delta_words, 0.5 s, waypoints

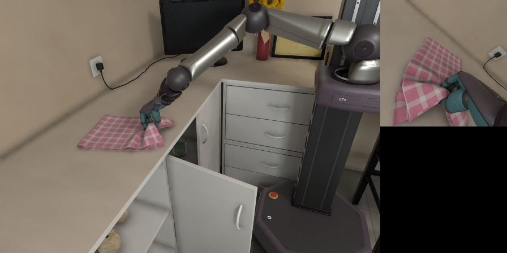R -168 521 821, -1 100 -1, -93 -1 38, 3, tips 18 40 124, 25 58 125, 5 57 125, -13 54 122, -28 54 109. Camera 1347, -3 53 85, 100 5 0

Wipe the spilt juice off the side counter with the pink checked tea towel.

R right 36 down 4 away 100 tipaway 1 tipleft 2 close 3t504540476i495480491m500488495r500499500l500501500
